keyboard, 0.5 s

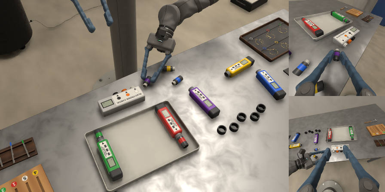R -135 507 690, 41 64 -65, -84 0 -54, 44. L 18 739 679, -34 56 -76, -91 0 41, 20. Camera 1566, 0 78 62, 100 0 0

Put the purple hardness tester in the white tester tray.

R> d60 f35 s15 z15 L> d44 r75 s10 i4 q9 j16 x20
